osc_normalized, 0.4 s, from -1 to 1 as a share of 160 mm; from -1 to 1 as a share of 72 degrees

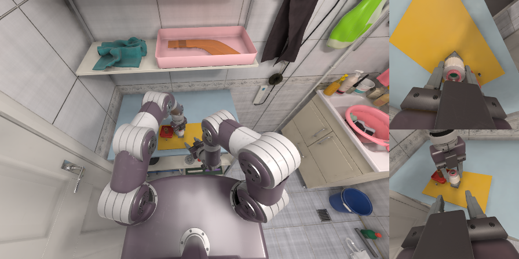R 389 11 964, 73 44 -52, 52 -86 -1, 54. L 513 84 890, 0 -1 -100, -66 75 0, 48. Base. Camera 11 -2 1715, 53 -1 -85, -2 -100 0

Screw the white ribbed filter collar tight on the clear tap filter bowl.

[0.000, 0.000, 0.000, 0.000, 0.000, 0.000, -0.14, -0.001, 0.001, 0.003, -0.001, 0.002, -0.518, 0.19, 0.000, 0.000, 0.000]
